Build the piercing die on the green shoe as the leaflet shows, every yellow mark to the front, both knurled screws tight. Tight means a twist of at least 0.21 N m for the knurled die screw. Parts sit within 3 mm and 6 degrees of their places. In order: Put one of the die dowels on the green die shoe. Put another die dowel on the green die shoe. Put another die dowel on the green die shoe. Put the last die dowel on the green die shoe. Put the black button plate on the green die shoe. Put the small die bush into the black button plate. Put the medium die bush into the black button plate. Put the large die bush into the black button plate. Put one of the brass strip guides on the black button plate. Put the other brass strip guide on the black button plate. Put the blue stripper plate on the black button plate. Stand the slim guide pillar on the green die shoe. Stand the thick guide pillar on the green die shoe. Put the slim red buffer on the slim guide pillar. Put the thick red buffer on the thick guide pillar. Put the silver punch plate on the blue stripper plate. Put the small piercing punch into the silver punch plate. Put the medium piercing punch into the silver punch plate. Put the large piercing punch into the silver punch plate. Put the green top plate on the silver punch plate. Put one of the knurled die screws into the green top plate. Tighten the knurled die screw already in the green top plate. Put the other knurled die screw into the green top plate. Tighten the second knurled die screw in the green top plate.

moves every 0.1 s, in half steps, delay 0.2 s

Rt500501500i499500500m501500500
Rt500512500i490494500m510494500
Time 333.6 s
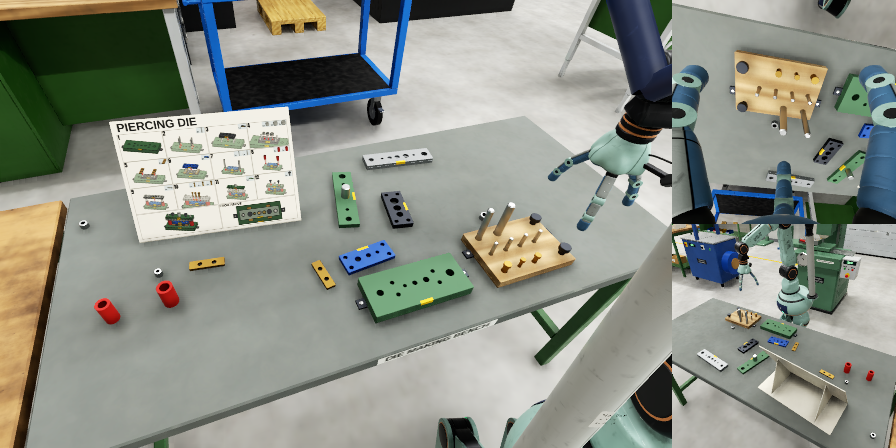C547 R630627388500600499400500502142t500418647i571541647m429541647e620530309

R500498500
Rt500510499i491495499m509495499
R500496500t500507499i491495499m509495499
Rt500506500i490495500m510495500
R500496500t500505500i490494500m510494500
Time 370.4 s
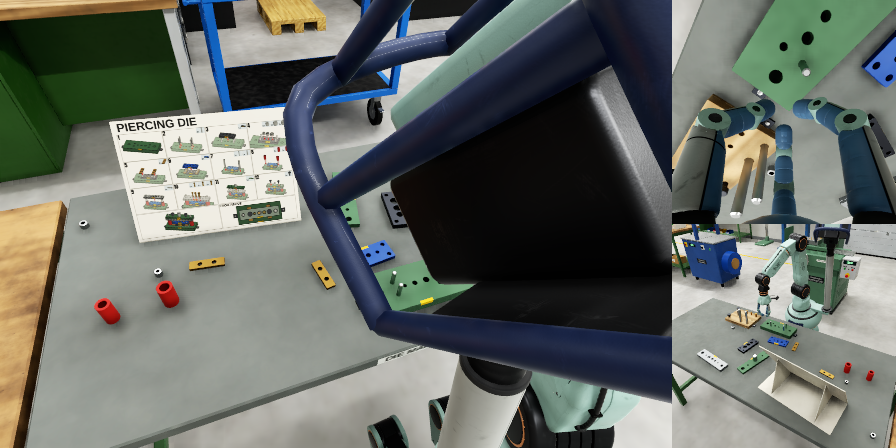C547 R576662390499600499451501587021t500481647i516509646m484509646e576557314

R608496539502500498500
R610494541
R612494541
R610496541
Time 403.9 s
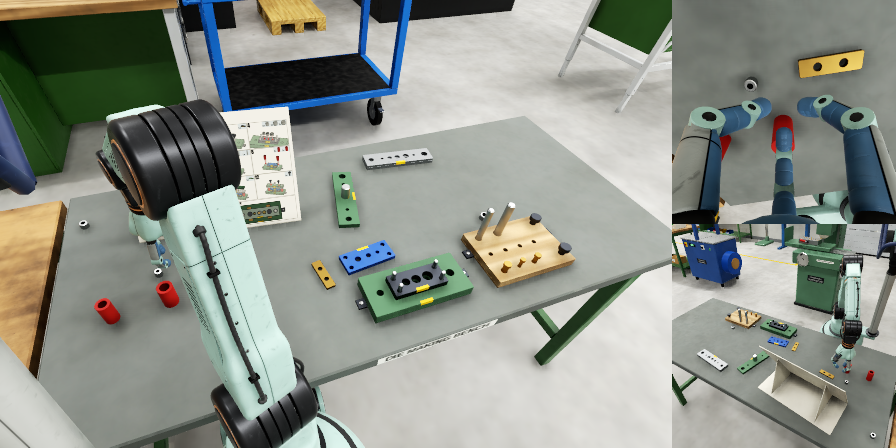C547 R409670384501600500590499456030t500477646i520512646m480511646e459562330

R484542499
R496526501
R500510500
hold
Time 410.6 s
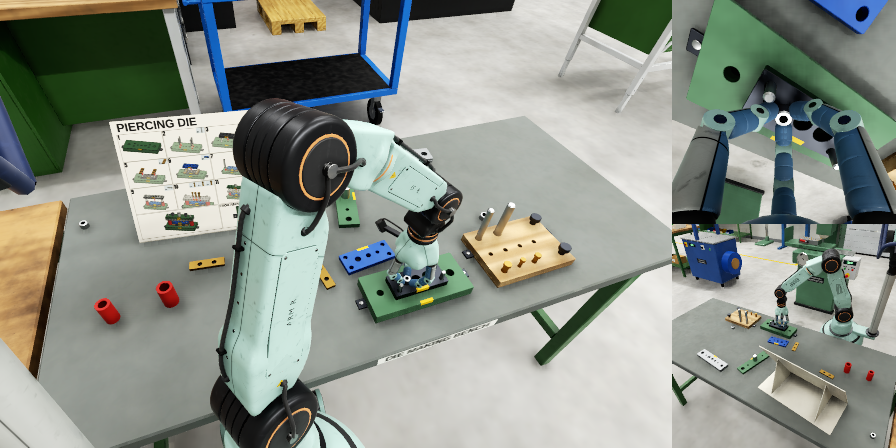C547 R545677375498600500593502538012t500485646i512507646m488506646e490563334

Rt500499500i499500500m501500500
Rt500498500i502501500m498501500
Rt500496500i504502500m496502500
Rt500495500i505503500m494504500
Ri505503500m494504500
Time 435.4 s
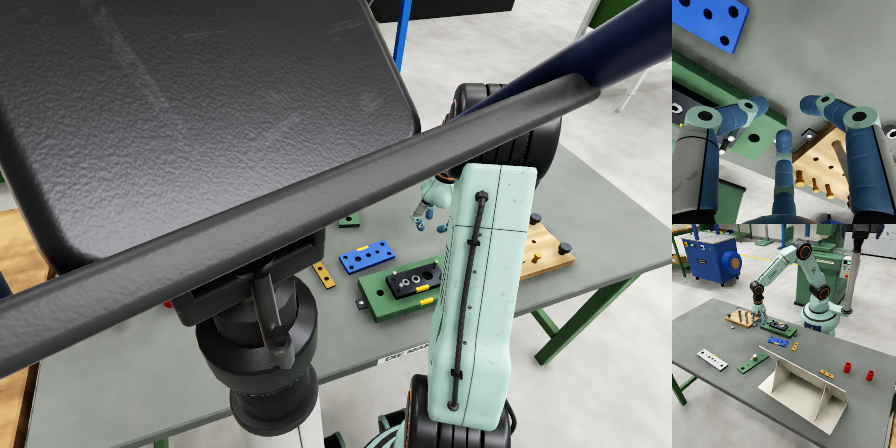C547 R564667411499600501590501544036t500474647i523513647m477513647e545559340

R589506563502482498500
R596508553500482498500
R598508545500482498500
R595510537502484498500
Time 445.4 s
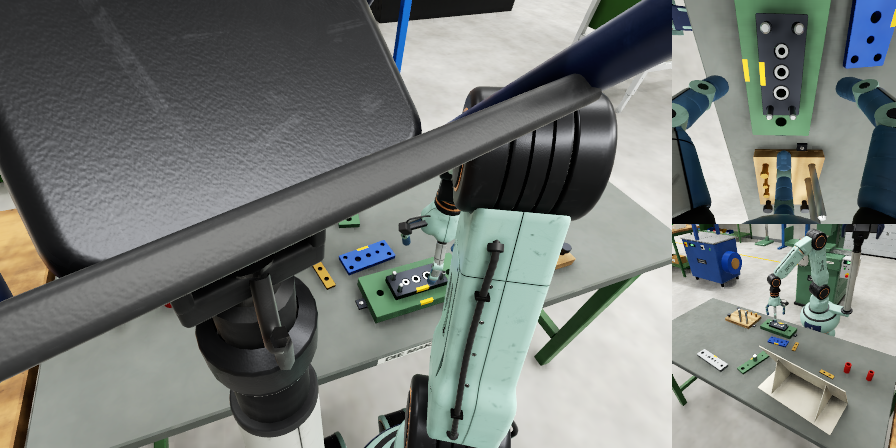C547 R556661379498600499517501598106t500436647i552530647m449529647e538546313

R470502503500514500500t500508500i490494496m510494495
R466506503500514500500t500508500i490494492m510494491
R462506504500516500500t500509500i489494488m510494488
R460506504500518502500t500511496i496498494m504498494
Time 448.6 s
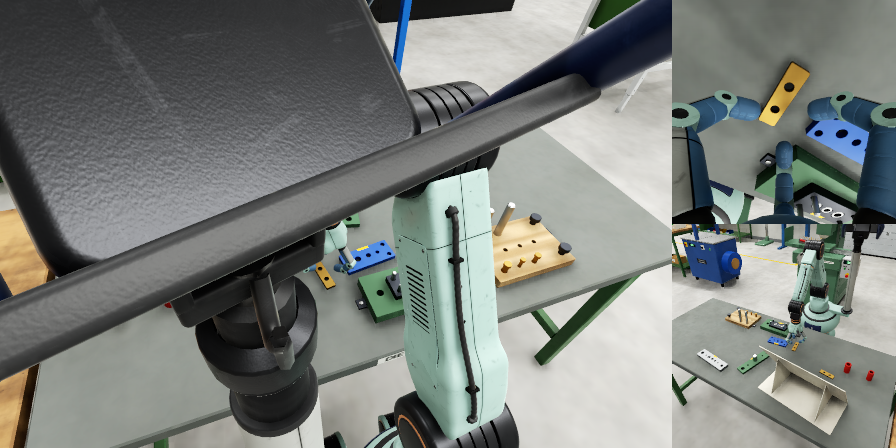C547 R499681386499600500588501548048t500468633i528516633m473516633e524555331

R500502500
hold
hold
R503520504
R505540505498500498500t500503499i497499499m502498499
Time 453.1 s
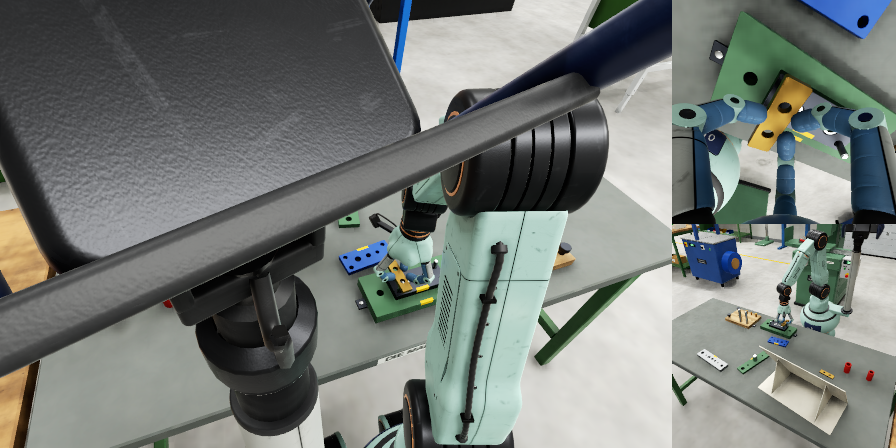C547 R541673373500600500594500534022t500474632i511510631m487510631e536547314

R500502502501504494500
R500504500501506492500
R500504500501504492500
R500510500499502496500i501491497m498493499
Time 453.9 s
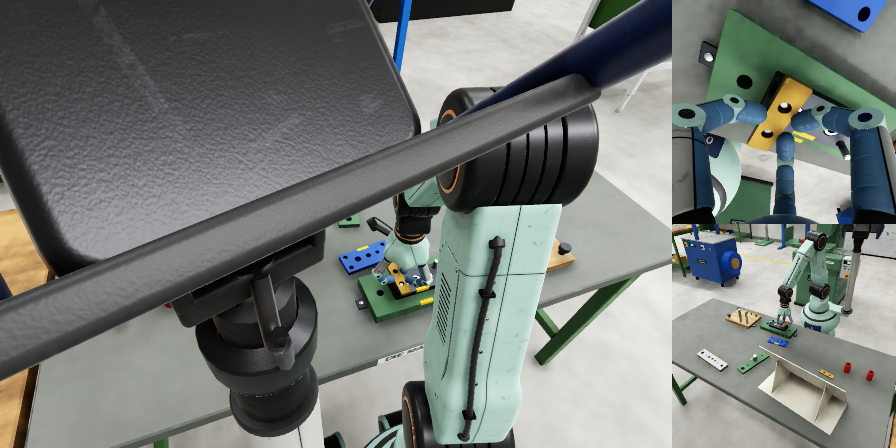C547 R542676373506600500595495530023t500474632i511510631m486510631e535547316

R500520500
R500512498
hold
R500500500
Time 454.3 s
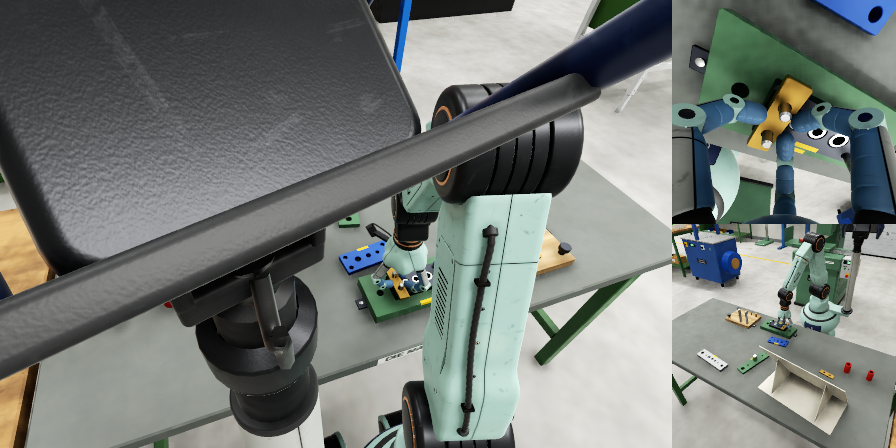C547 R542680373506600500595495530023t500474632i511510631m486510631e535549320

hold
Rt500509495i499496498m499495499
Rt500503499i500498500m500498500
Rt500499500i501500500m499501500
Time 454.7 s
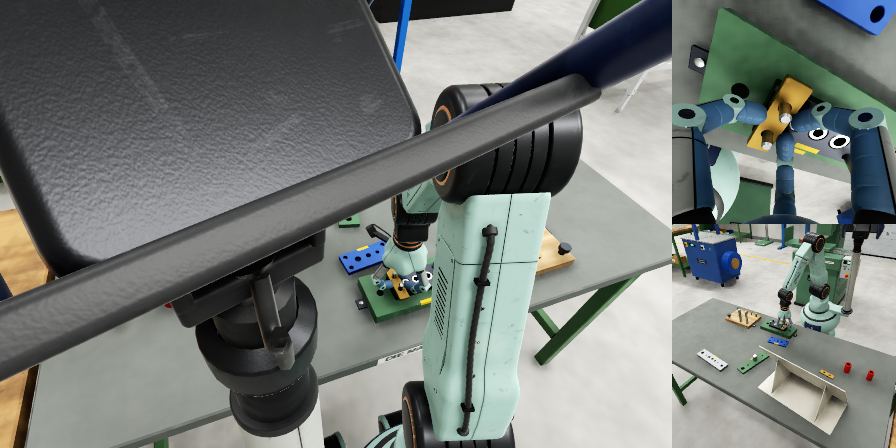C547 R542680373506600500595495531023t500474632i511510631m486510631e535549321

Rt500496500i503501500m497502500
Rt500495500i505502500m495503500
Rt500492501i515506501m491504501
Rt500498500i513505501m492503501
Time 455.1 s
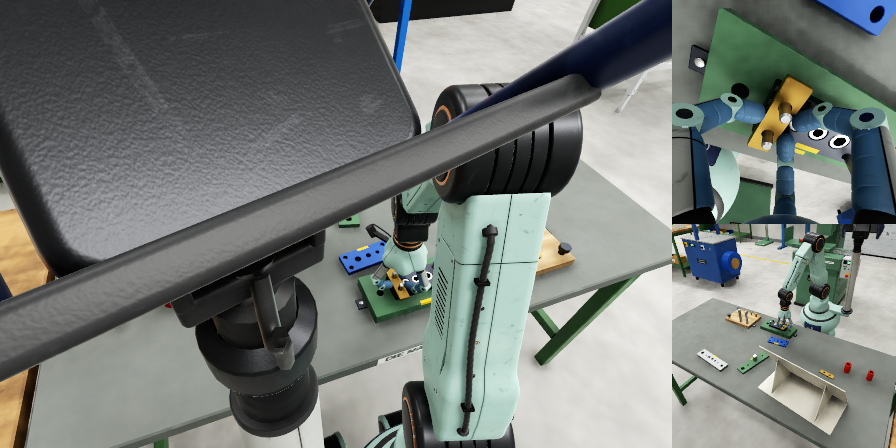C547 R542680373506600500595495531025t500472633i512510631m485511631e535549320

Rt500501500i509503501m494502501
Rm496501501
hold
R500498500
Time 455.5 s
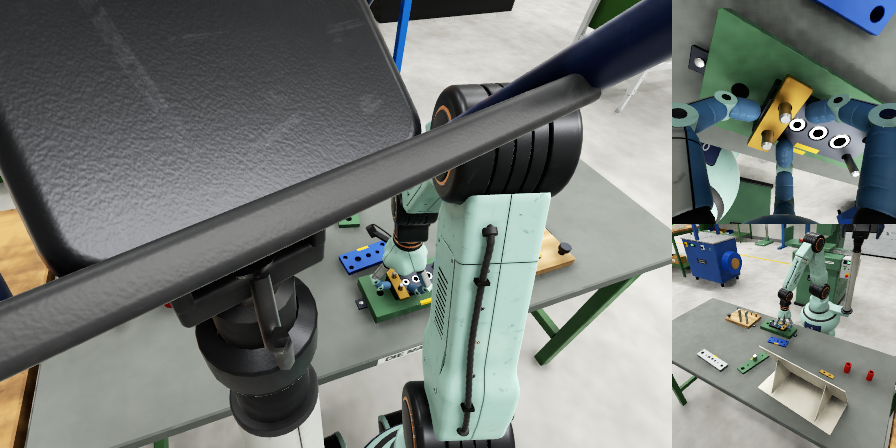C547 R542680373506600500595495530043t500469633i525515632m476514632e535549321

R500480500
R500460500
R496444499500496500500
R488440500500486500500t500498500i503501501m498501501
R476458504498472498500
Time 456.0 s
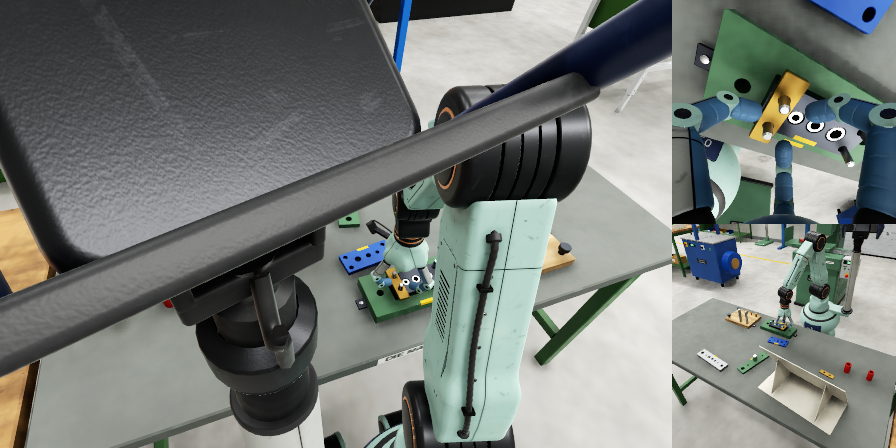C547 R542676373506600500595495530044t500470633i525515632m474515632e535547317

R464482506496460499500
R455498509496450501500m499501500
R449504508496442501500
R446504507496438501500
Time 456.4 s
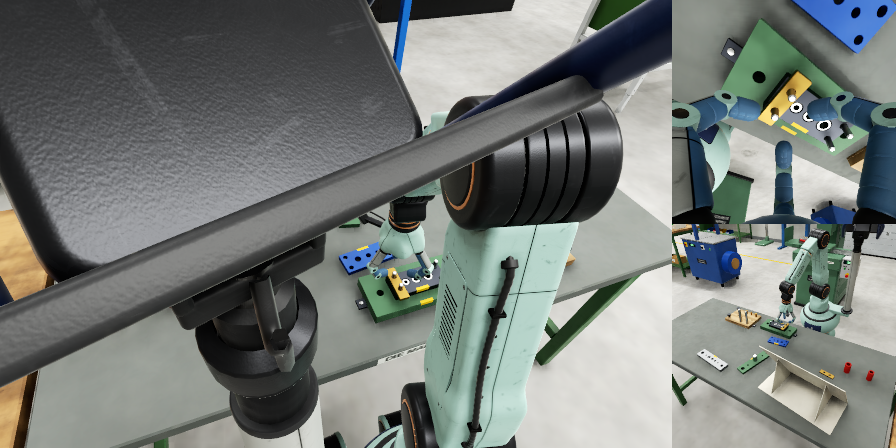C547 R537667374506600500587494549048t500468633i528516633m473516633e535546310

R446502507496438503500
R446502507498440502500
R446504507498440502500
R445504509496438503500
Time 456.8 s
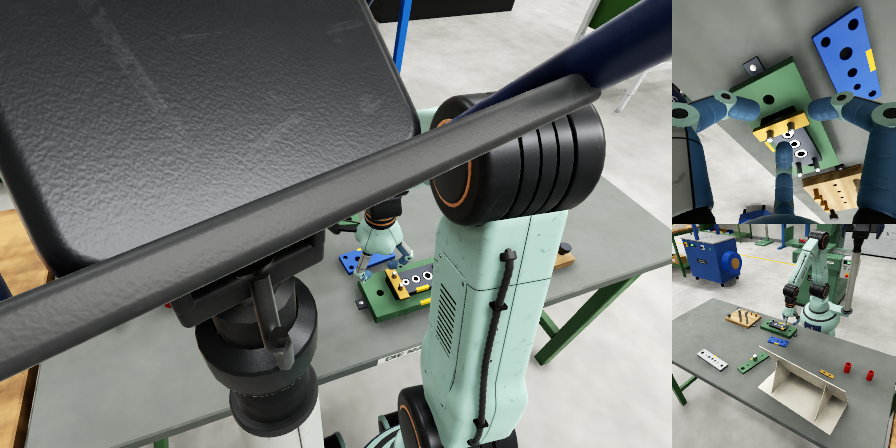C547 R525668376506600500556497583049t500468633i528516633m472516633e534546313

R447504509496438501500
R447504509498438500500
R446502507498440502500
R446502507498440502500
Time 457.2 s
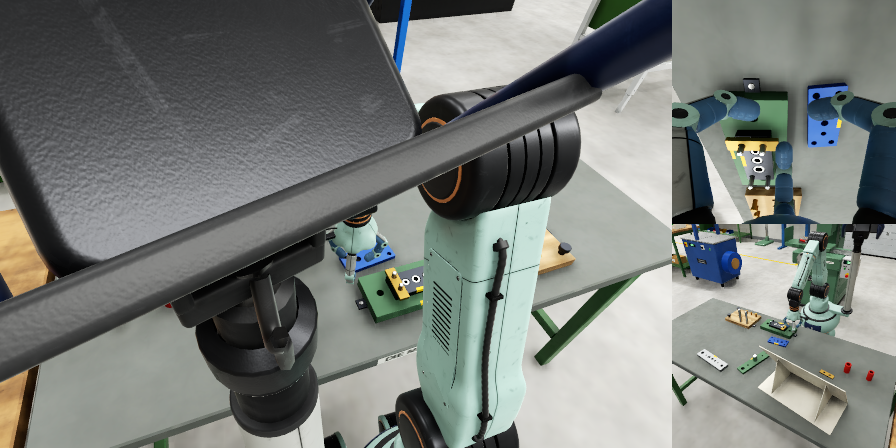C547 R513668378505600500513499599049t500468633i528516633m472516633e531548316

R446504507498440502500
R446504507498440500500
R448504506498440500500
R447504509498438502500
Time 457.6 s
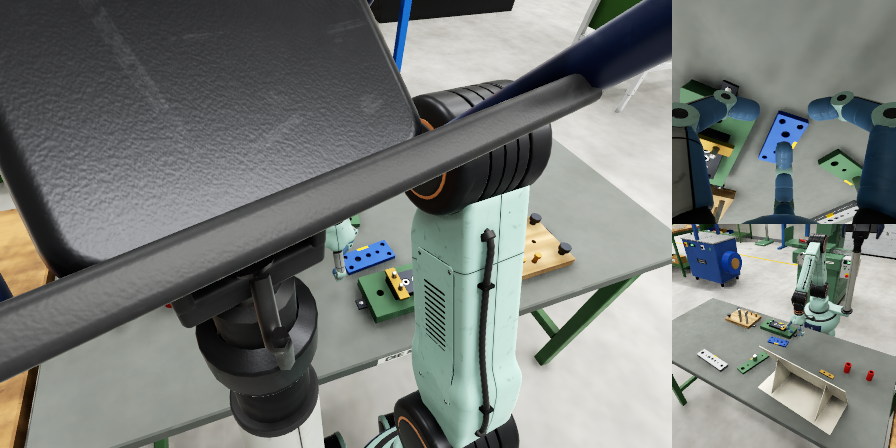C547 R502669379504600501467501594049t500468633i528516633m472516633e528549320

R447502509498438502500
R446502507498438500500
R446502507498438500500
R447504509498440502500
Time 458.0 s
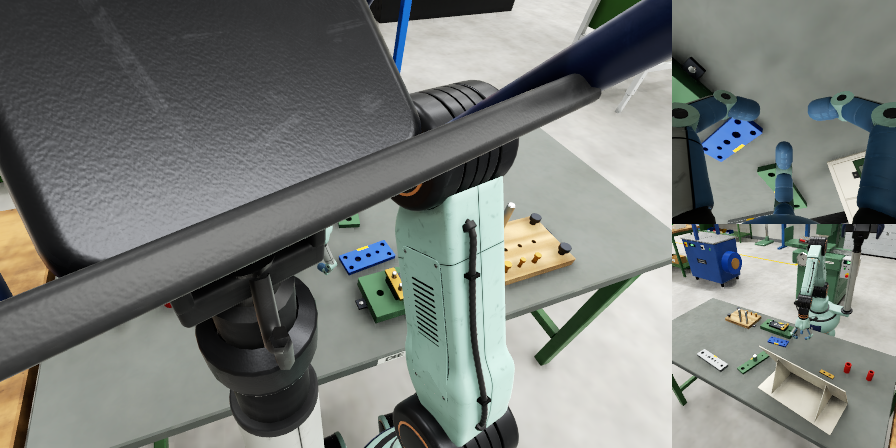C547 R490670381503600501428502569049t500468633i528516633m472516633e524552324

R447504509498440502500
R446504507498438500500
R446504507498438500500
R446504507500438502500
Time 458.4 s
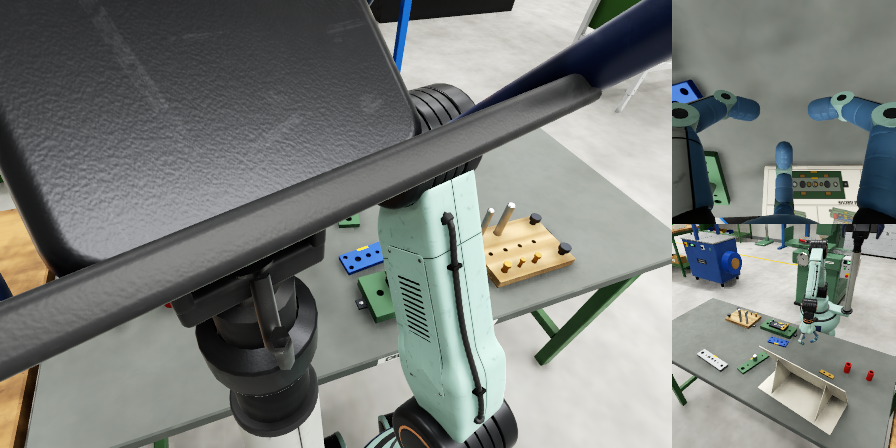C547 R478671383502600500404502528049t500468633i528516633m472516633e518555328

R446504507500440502500
R447502509500440502500
R447502509498438502500
R446504507498438500500
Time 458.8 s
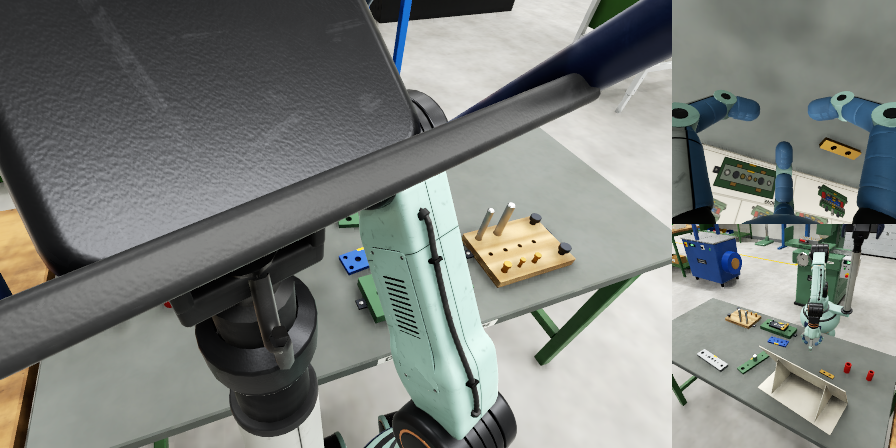C547 R466671384502600500402502482049t500468633i528516633m472516633e512559331

R446504507500438500500
R446504507500438502500
R447502509500440502500
R449502508500440502500
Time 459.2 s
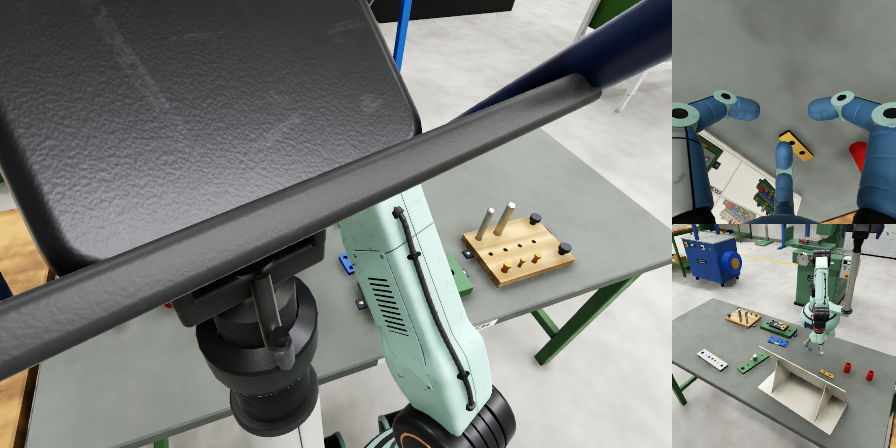C547 R454672386502600500421501439049t500468633i528516633m472516633e506563334

R450504506500442502500
R470502503500464502500
R490500502
hold
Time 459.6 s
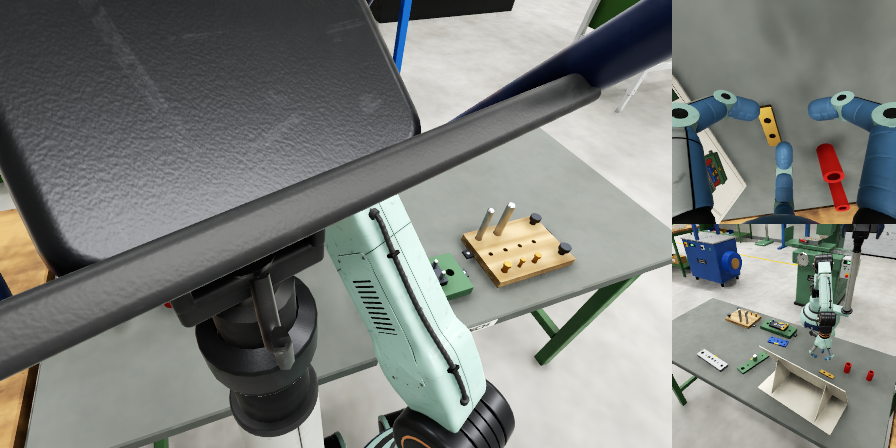C547 R444673388501600500452500412049t500468633i528516633m472516633e499569337

hold
R478502504500474500500
R454502505500448500500
R446504507500440500500
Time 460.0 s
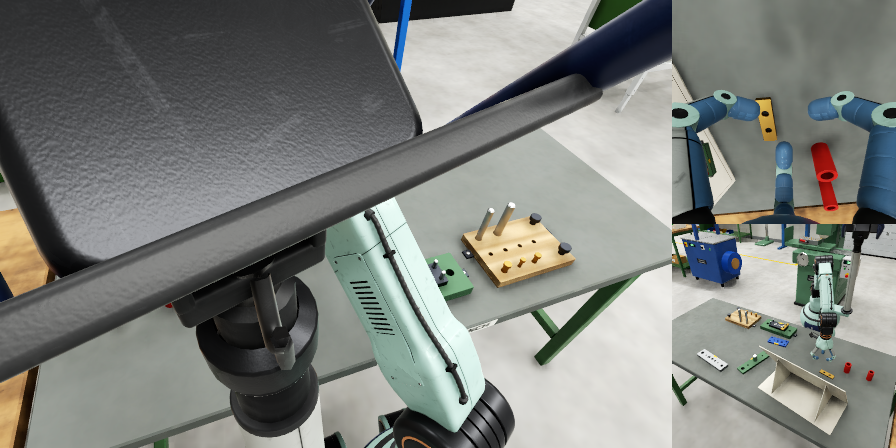C547 R442673388500600500461500408049t500468633i528516633m472516633e499569337

R449506508500442500500
R458518505500450502500
R468532503502462502500
R480542503502478502500
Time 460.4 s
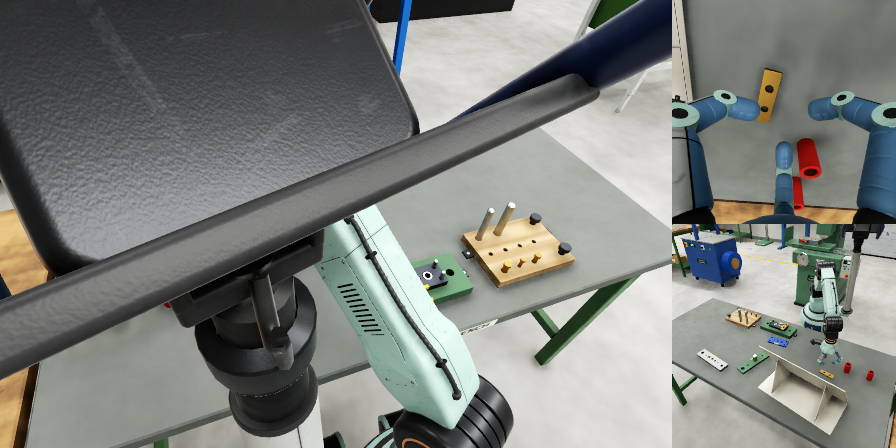C547 R433673390501600499497499400049t500468633i528516633m472516633e492576339

R492542503500492500500
R498526502500498500500
R500510500
hold
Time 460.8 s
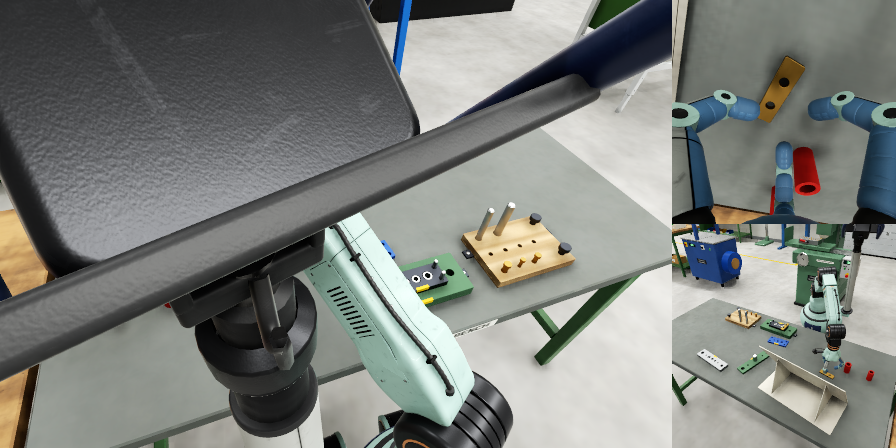C547 R426681390500600500521499402049t500468633i528516633m472516633e488582341

hold
R503518504
R505538505t500501500
R505544503t500503500i496498499m504498499
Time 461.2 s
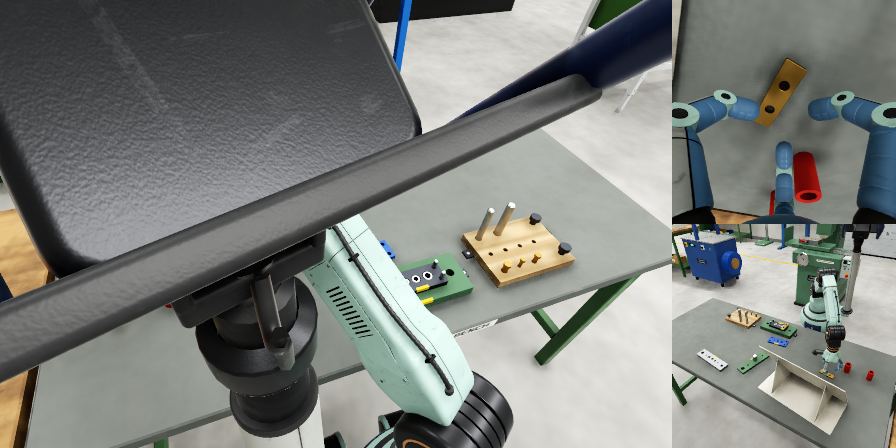C547 R426683390500600500521500402049t500468633i528516633m472516633e487582342

R502540502i497498500m503498500
R500524500i496498498m504498498
Rt500501500i499500500m501499500
Rt500500499i496498498m504498498
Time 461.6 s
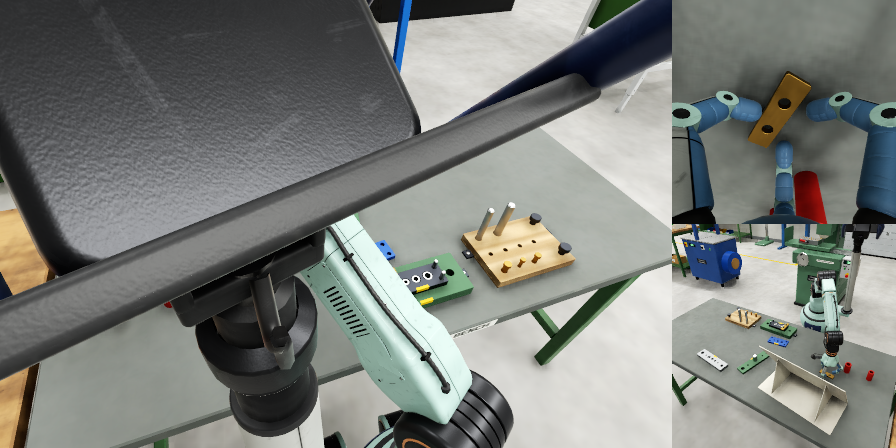C547 R427691391500600500521500402044t500470633i526515633m474515633e486586344

Rt500502500i497498501m503498501
Rt500506500i496498501m503498501
Ri497498501m503498501
Rt500499500i496498500m504498500
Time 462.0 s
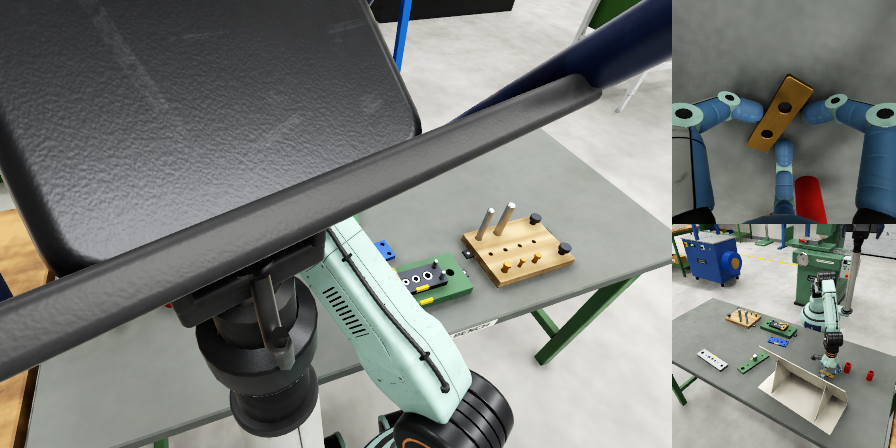C547 R427692391500600500521500402038t500471632i523513632m477513632e486586344

Rt500498500i500499500m504497500
Rm504497500
Ri501500500m504497500
Rt500504499i495497498m503498498
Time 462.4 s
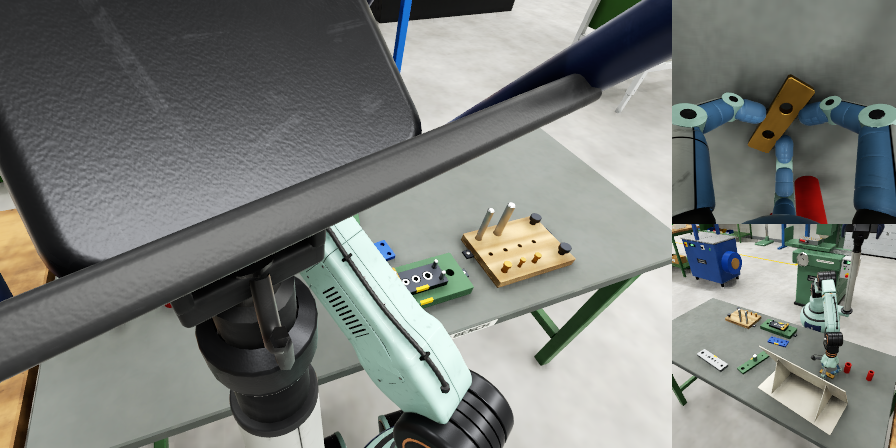C547 R427692391500600500521500402032t500473633i520512633m481511633e486586344

Rt500508497i491495495m506496495
Rt500510495i488493493m509494493
Ri492494495m507494494
Rt500510496i494493497m506493496
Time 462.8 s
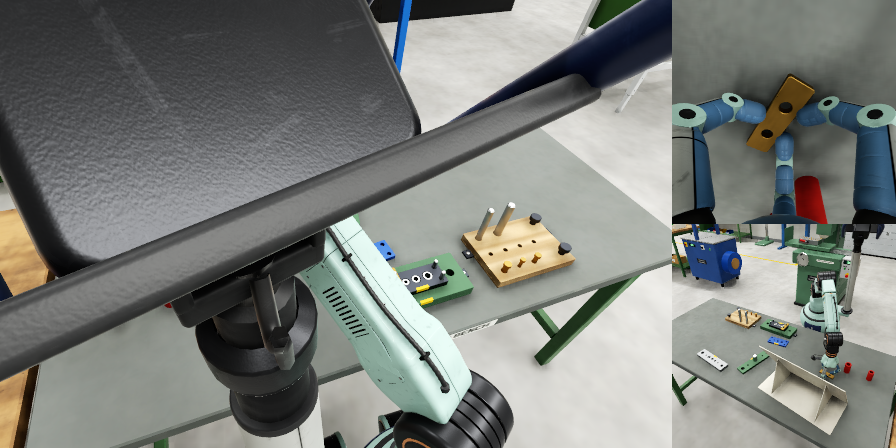C547 R427692391500600500521500402027t500474633i517510632m484510632e486586344

Ri497493498
Rm504492497
hold
R500500500
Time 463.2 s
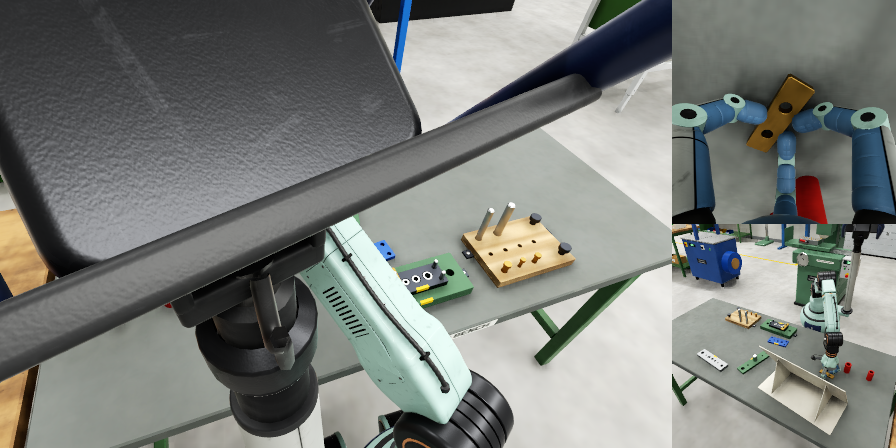C547 R427692391500600500521500402022t500474633i512510630m488510630e486586344

R500488500t500510494i498492497m503491496
R504472499
R516456499500504502500
R534448499500510502500
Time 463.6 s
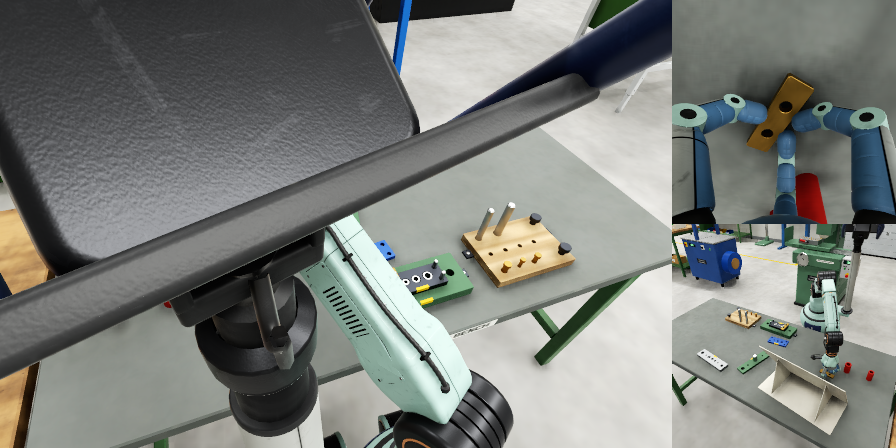C547 R427690391500600500521500402021t500474633i512510631m488510631e486586344

R558458497500518500500i499492497m501491496
R576476494500524498500
R590486493500528498500
R600486494500530500500t500511494i500492497
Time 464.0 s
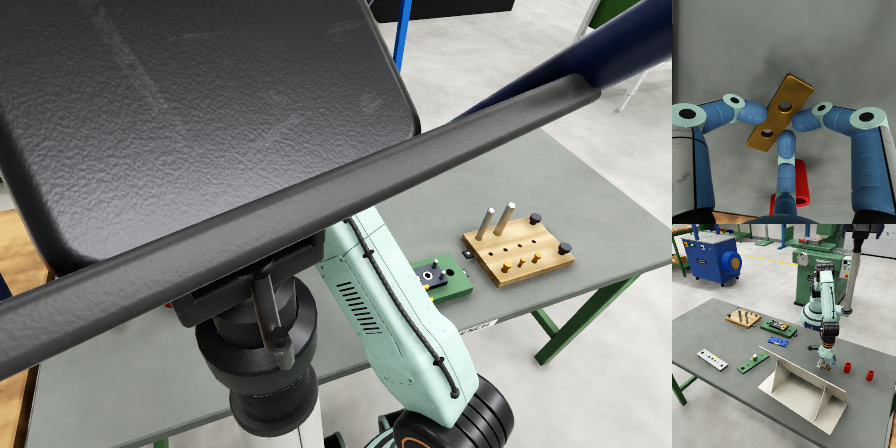C547 R437681390499600500511500401021t500474633i512510631m488510631e493577341

R607484495500532500500
R608484493498532500500i501492498m500491497
R606484493498532498500
R606484493500532498500
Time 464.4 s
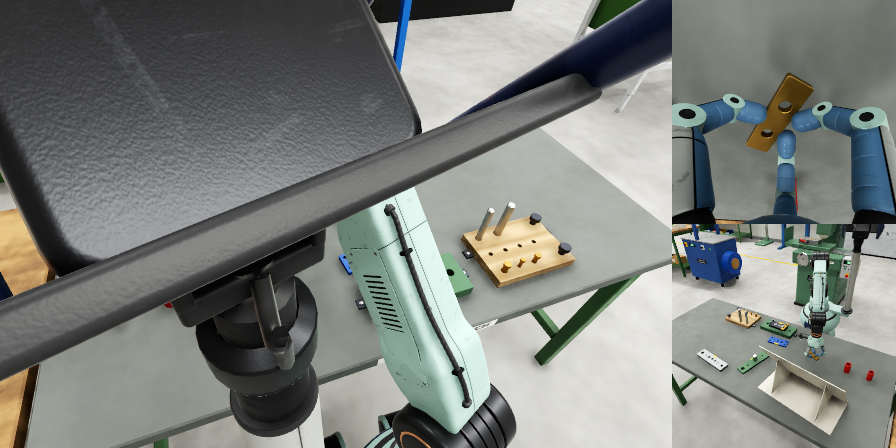C547 R459678389499600501488500401021t500474633i512510631m488510631e505566337

R604486493500532498500
R606484493500532498500
R604484493500532498500
R606484493500532498500
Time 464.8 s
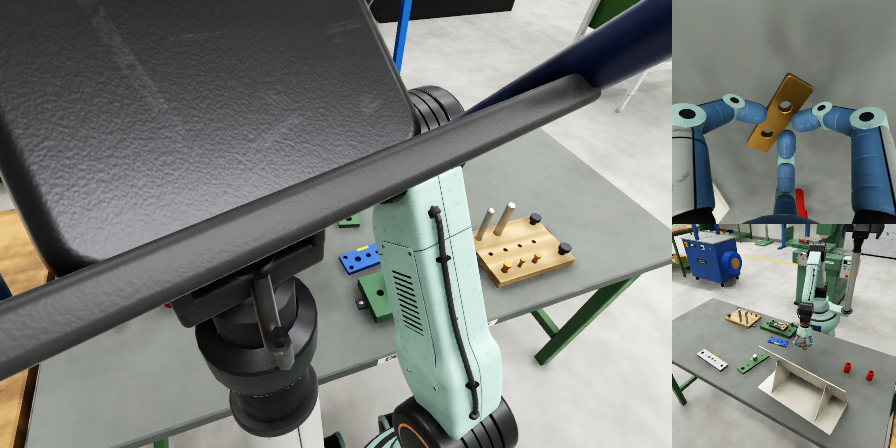C547 R479676387499600500466500406021t500474633i512510631m488509631e518557332

R607486495500532498500
R607484495500532498500
R606484493500532498500
R606484493500532498500
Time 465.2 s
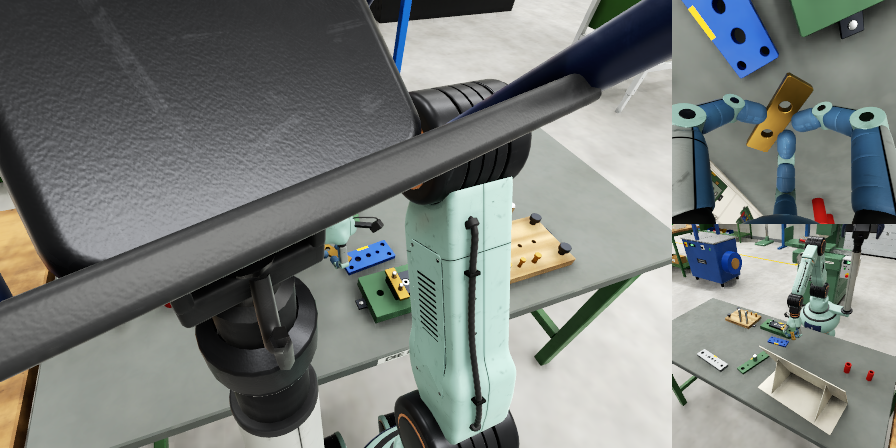C547 R506672385499600501442500419021t500474633i512510631m488509631e527552325

R607486495498532498500
R609486495498532498500
R607484495500532498500
R607484495500532498500
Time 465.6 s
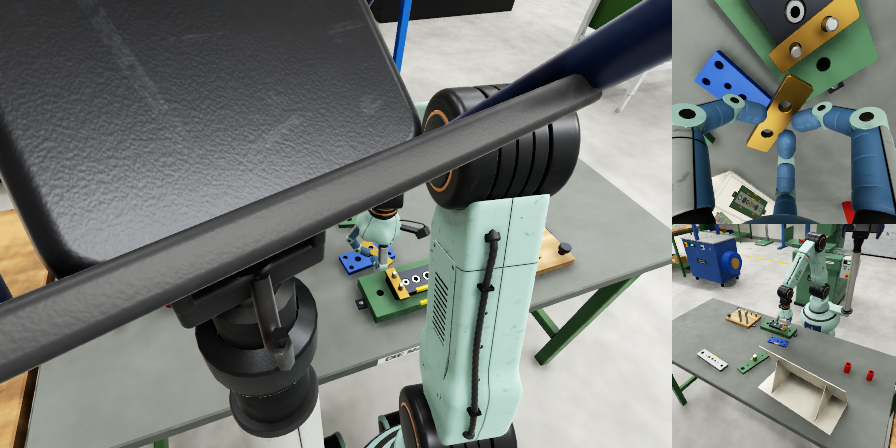C547 R529669383499600500424499435021t500474633i512510631m488509631e534548319

R604486493499530496500t500512493i502491498
R596488495499530496500
R580500495500524498500t500510496i495494495m505494495
R564516498500518498500
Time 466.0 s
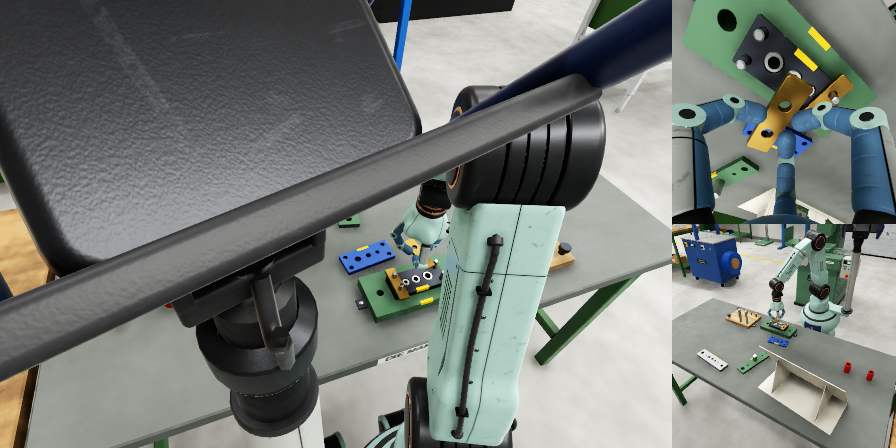C547 R551666381499600500410499455022t500474633i512510631m489510631e537547316

R538532500500512498500
R516538501
R504526501
hold
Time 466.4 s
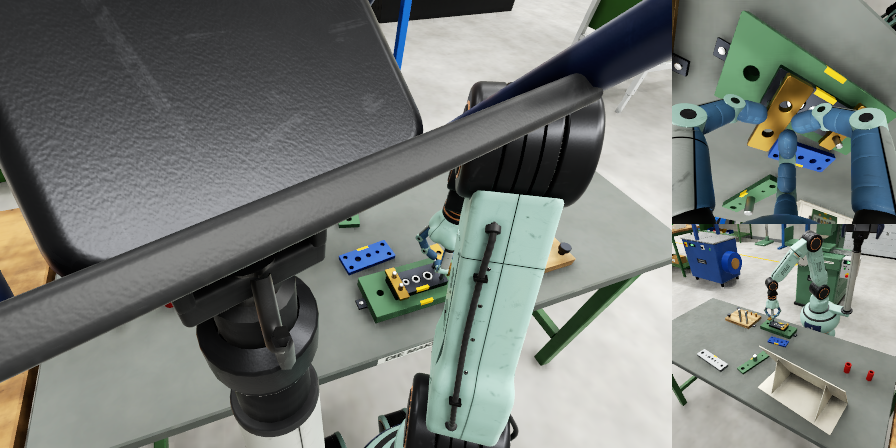C547 R563670381499600500406499467020t500475633i511510630m490510630e540548320

R500500498
hold
hold
R500500502498500502500
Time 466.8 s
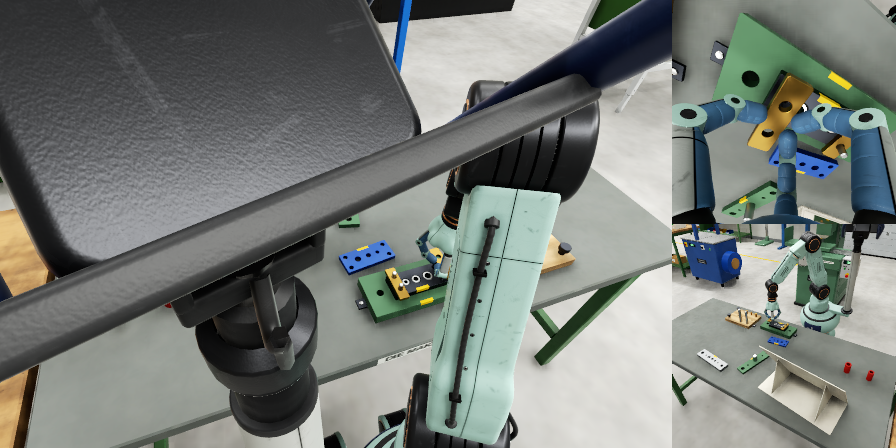C547 R563672381500600500406500467020t500475633i511510630m490510630e541549322

R498502502497502505500
R498506500497502507500
R500508500497500507500
R500510500497500505500
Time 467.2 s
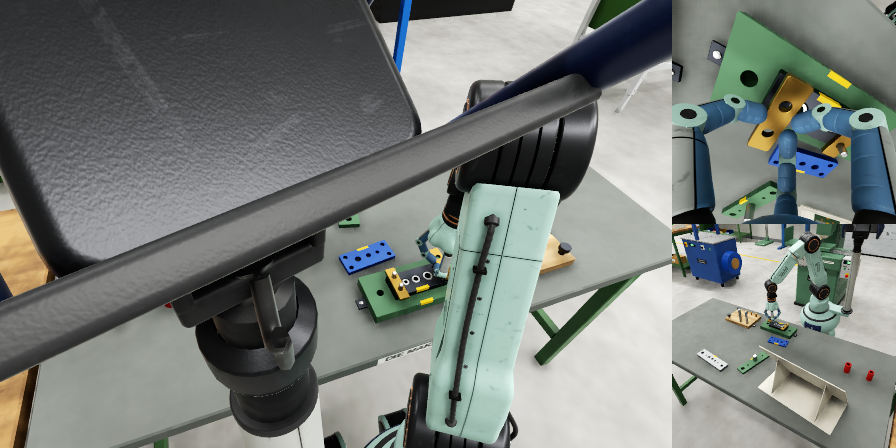C547 R563673381498600499405497468020t500475633i511510630m490510630e541550323

R500514500t500510494i497493496m503493496
R500520500
R500522500
R500522500
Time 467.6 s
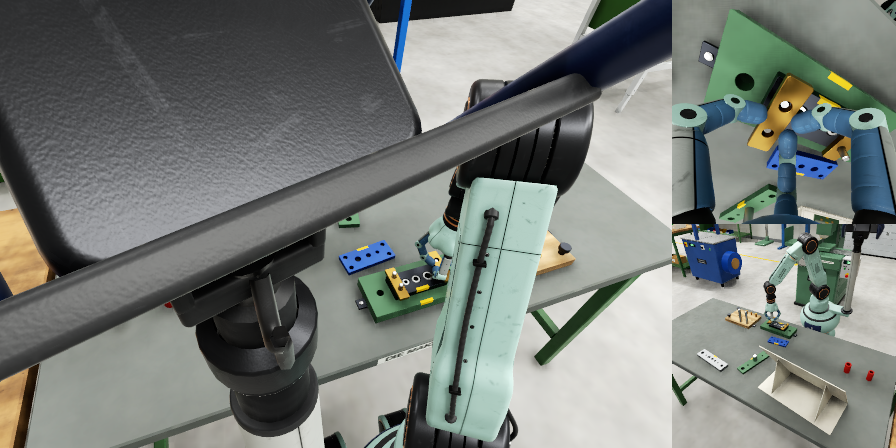C547 R563676381495600497406494468020t500475633i511510630m490510630e543551326

R500520498
R500512498
hold
R500500500
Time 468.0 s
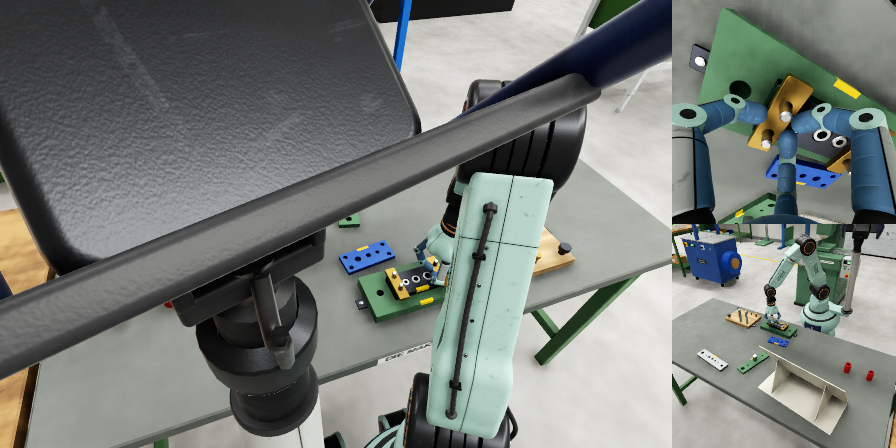C547 R563680381495600497406494468020t500475633i511510630m490510630e544553329

hold
Rt500508496i498496498m502495498
Rt500503499i499498499m501498499
Rt500499500i501500500m499500500
Rt500496500i503501500m497502500
Rt500495500i505503500m495503500
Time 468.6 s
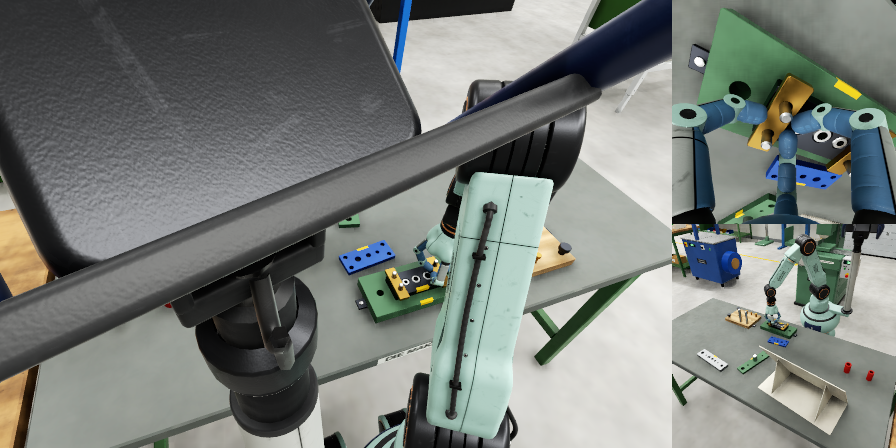C547 R563680381495600497406494468020t500475633i511510630m490510630e544553329

Rt500491500i513506501m486506501
Rt500497500i512504502m487504502
Rt500501499
Ri505500501
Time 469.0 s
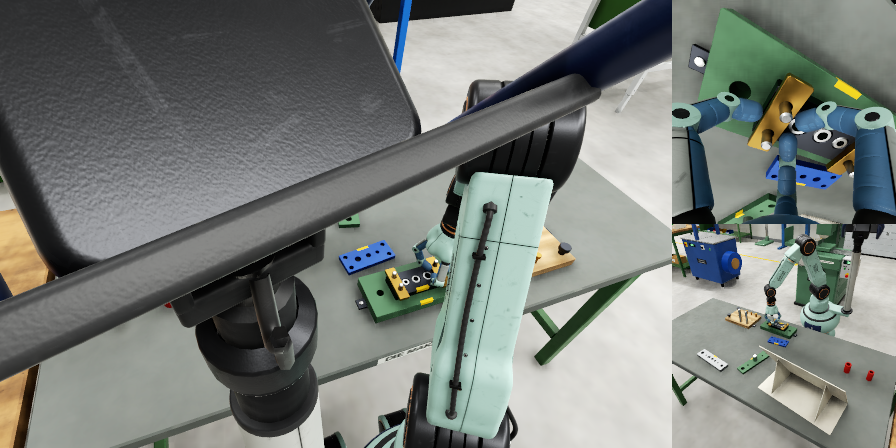C547 R563680381495600497406494468028t500470633i514512630m487512630e544553330

Rt500502500i502500501m498500501
R500496500
R500478500
R500456500
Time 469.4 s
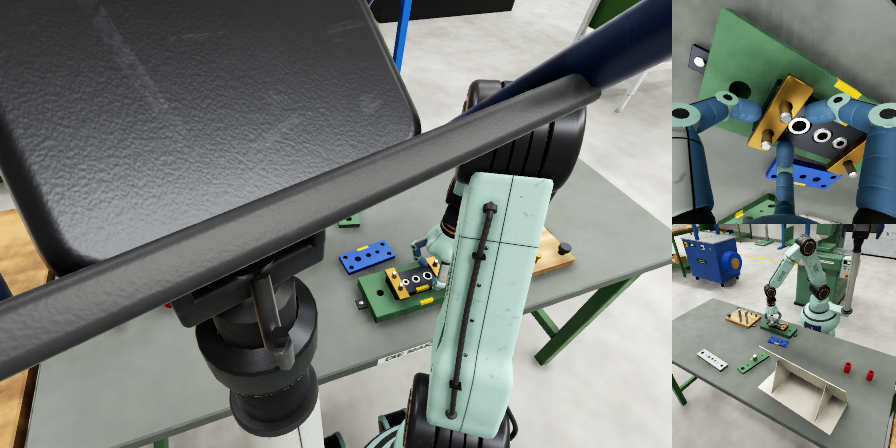C547 R563680381495600497406494468043t500469632i525515632m475515632e544553330

R500446500
R500448500
R500468500
hold
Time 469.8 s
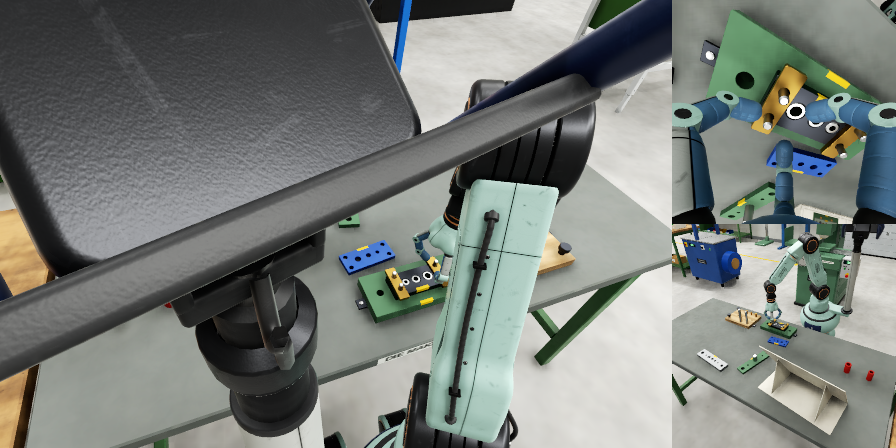C547 R563673381495600497406494468044t500470633i526515632m475515633e542550324

hold
hold
R500500500i501500500m499500500
Rt500494505i506503505m494503505
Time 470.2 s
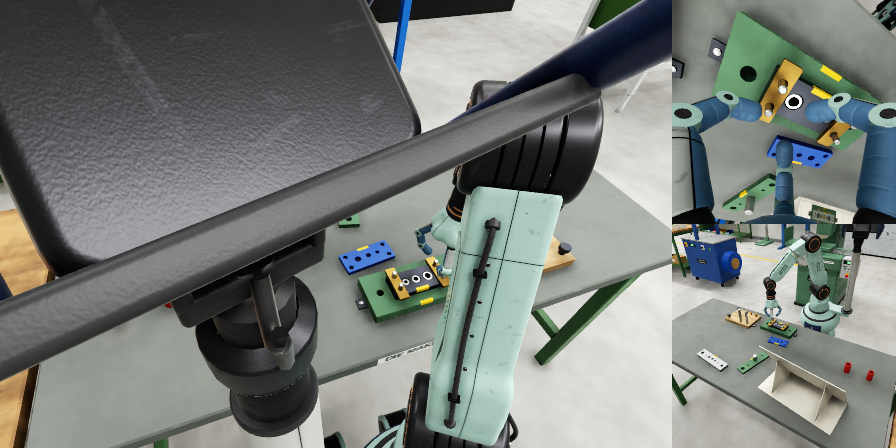C547 R563668381495600497406494468044t500470633i526515632m475515633e541549321

Rt500479514i520511514m480511514
Rt500466515i530518515m469517515
Rt500457508i535520509m465520509
hold
Rt500482498i516509498m484509498
